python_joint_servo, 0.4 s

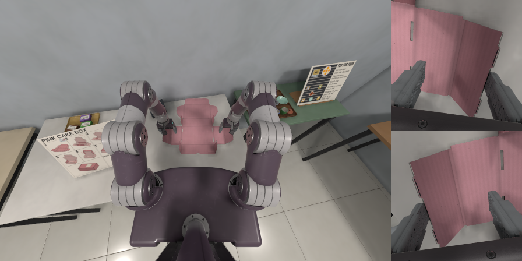R joints 6 47 31 82 10 21 -15, 464 -216 70, 0 6 -100, 0 100 6, 84. L joints 2 45 33 83 10 20 -11, 457 187 71, 0 -6 -100, -1 100 -6, 83. Torso joints 782. Base. Head 0 60. Camera 9 0 861, 50 0 -87, 0 -100 0
right.servo_j([0.101, 0.815, 0.536, 1.433, 0.167, 0.369, -0.259])
right.gripper.move(0.084)
left.servo_j([0.030, 0.781, 0.572, 1.450, 0.176, 0.347, -0.185])
left.gripper.move(0.083)
torso.move(0.782)
base.move(0.000, 0.000, 0.000)
head.move(0.000, 1.045)

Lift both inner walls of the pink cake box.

right.servo_j([0.153, 0.878, 0.542, 1.376, 0.209, 0.369, -0.351])
right.gripper.move(0.082)
left.servo_j([0.085, 0.840, 0.585, 1.396, 0.224, 0.339, -0.289])
left.gripper.move(0.082)
